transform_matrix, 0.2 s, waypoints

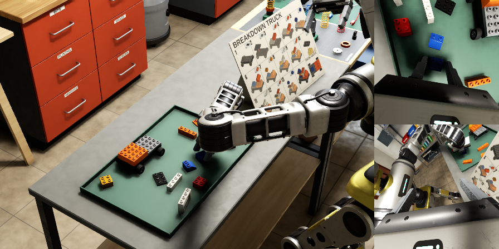R 325 -66 1171, -39 79 -48, 89 20 -40, 110. L 363 379 872, 4 46 -89, 100 -9 0, 45. Base. Camera -611 1185 1989, 62 -48 -62, -61 -79 -1
right matrix: 0.221 0.895 -0.388 0.325 0.583 0.197 0.788 -0.066 0.782 -0.400 -0.478 1.171; gripper: 0.110
left matrix: 0.080 0.996 0.042 0.363 0.885 -0.090 0.458 0.379 0.460 0.000 -0.888 0.872; gripper: 0.045
base: 0.000 0.000 0.000

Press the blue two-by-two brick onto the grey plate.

left matrix: 0.080 0.996 0.044 0.363 0.885 -0.091 0.457 0.379 0.459 0.002 -0.888 0.867
